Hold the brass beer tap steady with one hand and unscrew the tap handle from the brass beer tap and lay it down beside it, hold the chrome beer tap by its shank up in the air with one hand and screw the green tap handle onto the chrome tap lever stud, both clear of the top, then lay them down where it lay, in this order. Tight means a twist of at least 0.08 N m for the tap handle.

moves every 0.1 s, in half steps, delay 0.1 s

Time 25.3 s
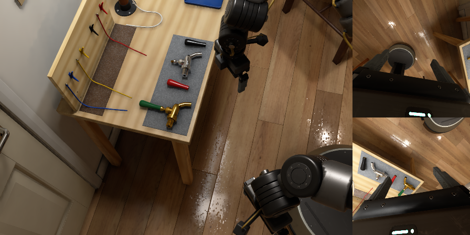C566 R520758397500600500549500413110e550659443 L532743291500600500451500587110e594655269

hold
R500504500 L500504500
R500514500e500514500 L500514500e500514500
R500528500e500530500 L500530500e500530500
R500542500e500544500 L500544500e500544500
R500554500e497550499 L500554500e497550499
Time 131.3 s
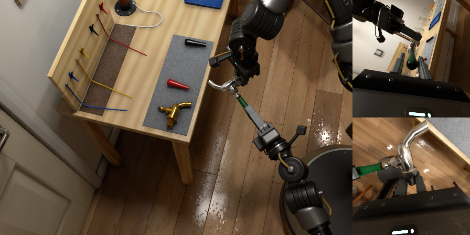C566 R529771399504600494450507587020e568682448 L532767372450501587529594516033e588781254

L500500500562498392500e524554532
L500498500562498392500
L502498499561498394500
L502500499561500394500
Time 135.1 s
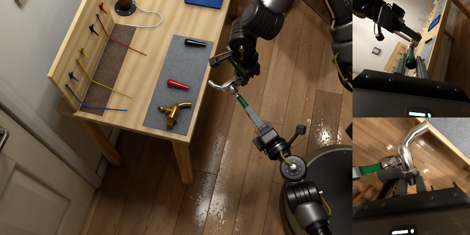C566 R529771399504600494450507586020e568682448 L532767373451502587518598508024e582760251

L501500502438500608500e491436512
L501498502440500607500
L500500500438502608500e492432523
L500500500438502608500e493448520
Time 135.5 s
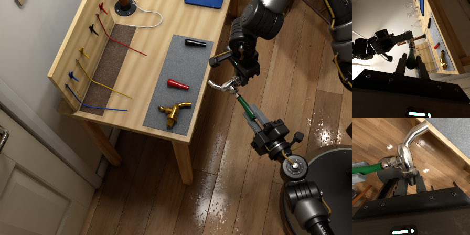C566 R529771399504600494450507586020e568681448 L532767373450501587449580470023e580747253

L500498500438500608500e496468514
Re502500499 L501498502440500607500e498492505
Re503502501 L500500500439500606500e499498503
L500500500438500608500e498498501
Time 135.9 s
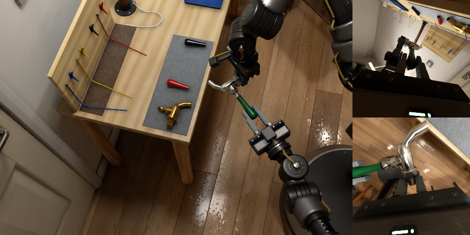C566 R529771399504600493450508586020e568682448 L532767373451501587413510451023e579740256

L500500500440500607500e499498503
L500500500440500607500e499488512
L500498500440498607500
L500498500442498607500
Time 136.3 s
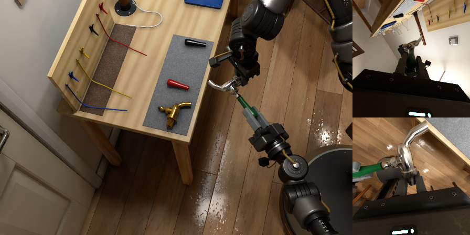C566 R529771399504600494450507586020e568682448 L532767373451501587435433464024e579739256

L501498502446500597500
L501498502455500581500e499456537
L500498500472500549500
L500498500488500520500
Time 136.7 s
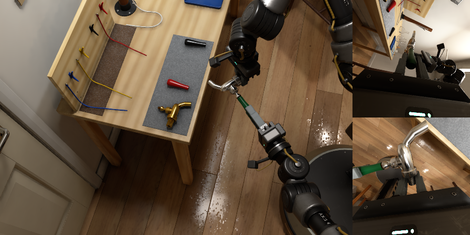C566 R529771399504600494450507586020e568682448 L532767373450501587492400497023e579730262

L500500500497500504500
hold
hold
L501500502501498497510
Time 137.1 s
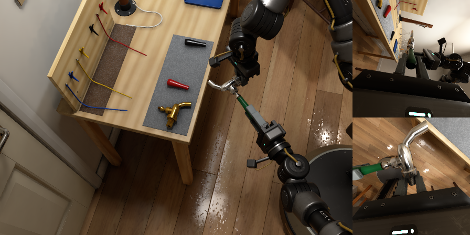C566 R529771399504600494450507586020e568682448 L532767373451501587501400502023e579728263

L501500502502498492500
L501500502515498469500
L501498502533498443500
L502498499548498417500
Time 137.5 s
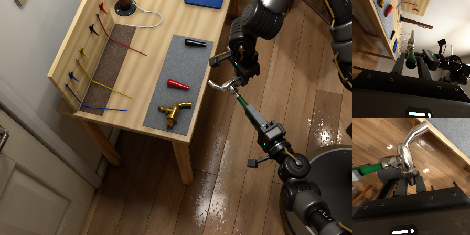C566 R529771399504600494451507587020e568682448 L532767373450502587493400499033e579728263

L501500497557498403500e501552468
L501500497559498395500
L502500499561498394500
L502498499563498393500
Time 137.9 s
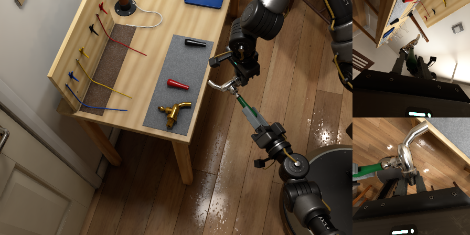C566 R529771399504600494451507587020e568682448 L532767373450502587439428466033e579738257

L502498499563498393500e508568477
L499498498561498394500
L500498500562498392500
L500500500562496392500e511564492
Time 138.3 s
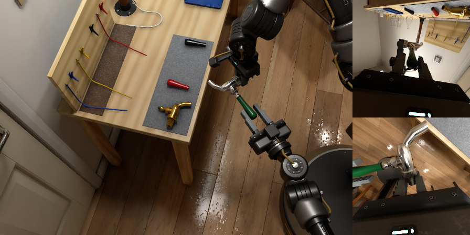C566 R529771399504600494450507587020e568681448 L532767373450502587413504450033e580751252

L502500499561496394500
L502500499563498393500
L501498497563498393500e517564502
L499500498562498392500
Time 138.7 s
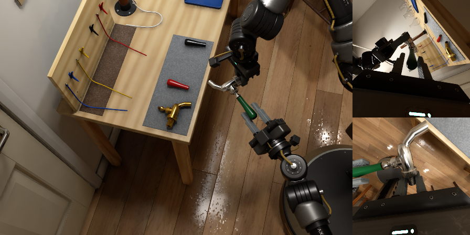C566 R529771399504600494450507587020e568682448 L532767373450502586445576466033e583765251

L500498500562498392500
L501500502561498394500
L502498499561498394500e519558519
L502500499561498394500
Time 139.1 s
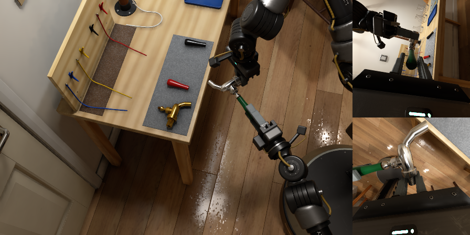C566 R529771399504600494450507587020e568682448 L532767373450502587505600500033e587777253

L502498499563498393500
L500500500561496394500
L500500500561496394500e523548535
L500500500561498394500
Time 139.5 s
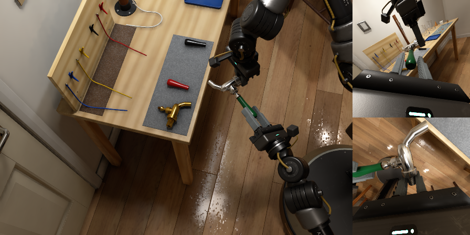C566 R529771399504600494450507587020e568682448 L532767373450502587572556541033e591789259

L500498500563498393500
L499498498562498392500
L502498499561498394500e519530535
L502500499563498393500e511516521
